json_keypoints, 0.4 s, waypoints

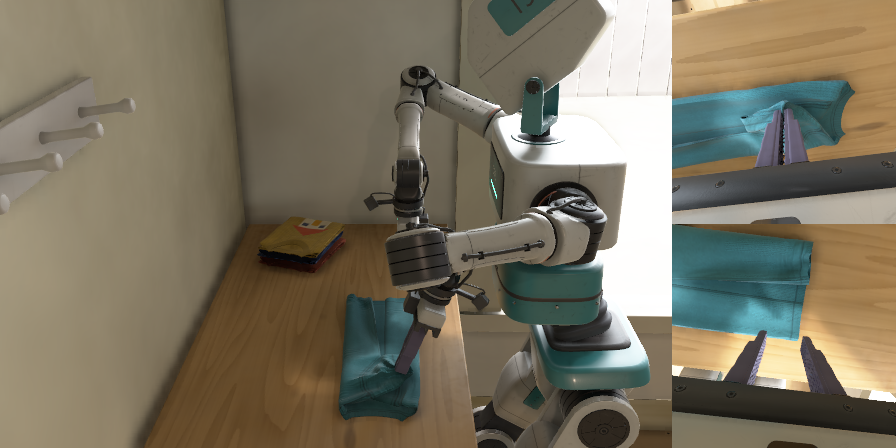R 316 -147 81, 1 0 -100, 0 -100 0, 52. L 329 148 46, 36 0 -93, 0 100 0, 3. Base. Camera 329 1361 887, 9 -91 -40, -100 -8 -4
{"right": {"points": [315.6, -147.7, 200.8, 316.4, -111.5, 80.9, 316.1, -183.1, 80.7]}, "left": {"points": [286.6, 148.3, 157.9, 329.2, 160.2, 45.8, 329.2, 136.8, 45.8]}, "base": [0.0, 0.0, 0.000]}

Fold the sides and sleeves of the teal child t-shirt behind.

{"left": {"points": [301.2, 148.4, 170.4, 339.2, 160.2, 56.6, 339.2, 136.6, 56.6]}, "base": [-0.2, 0.0, 0.000]}
